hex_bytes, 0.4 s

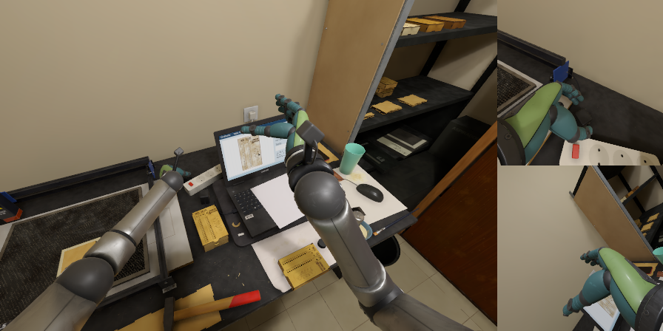R 34 228 407, -71 9 69, 66 -24 71, 96, tips 15 -12 123, 21 106 124, 4 106 125, -13 107 122, -28 104 102. L -290 627 630, 28 70 66, 93 -2 -37, 56, tips 15 -11 124, 23 -82 125, 6 -83 125, -10 -40 66, -22 -39 60. Camera 697, 0 68 73, 100 0 0

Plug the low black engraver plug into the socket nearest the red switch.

8008008008008008000008008008008008008008008008008008008008008008008037D68048B87E77AF698800800800800800800800800800800800800800800800
